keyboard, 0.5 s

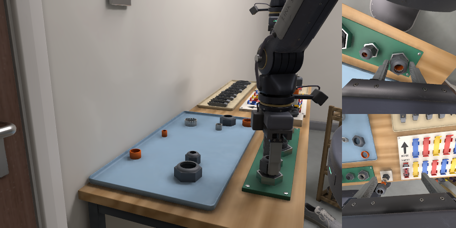R 373 108 1158, -1 100 0, 41 0 91, 110. L 212 293 623, 1 100 0, -10 0 -100, 50. Base. Camera 1164, 0 28 96, 100 1 0

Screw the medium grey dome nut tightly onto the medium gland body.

L> q22
